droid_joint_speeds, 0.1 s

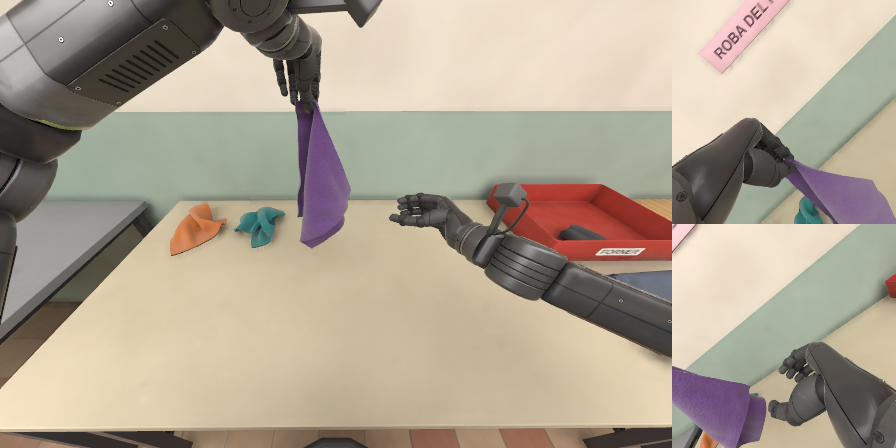R joints 65 66 -60 132 21 -44 143, 509 -138 261, 45 85 -26, 89 -46 0, 42, tips 15 18 125, 21 75 125, 4 76 126, -13 76 122, -27 78 109. L joints 121 24 -73 92 60 -87 54, 559 44 457, 43 1 -90, -89 18 -42, 0, tips 15 -40 125, 21 -52 126, 4 -49 125, -13 -47 121, -28 -49 109. Torso joints 241. Base. Head 0 34. Camera 125 -1 540, 77 0 -64, 0 -100 0

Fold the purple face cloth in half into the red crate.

[0.00, 0.00, 0.00, 0.00, 0.00, 0.00, 0.00, 0.56, 0.000, 0.000, 0.000, 0.000, 0.000, 0.000, 0.000, 0.000, 0.000, 0.000, 0.000, 0.000, 0.000, 0.000, 0.000, 0.00, 0.00, 0.00, 0.00, 0.00, 0.00, 0.00, 1.00, 0.000, 0.000, 0.000, 0.000, 0.000, 0.000, 0.000, 0.000, 0.000, 0.000, 0.000, 0.000, 0.000, 0.000, 0.000, 0.000, 0.000, 0.000, 0.00, 0.00, 0.00]
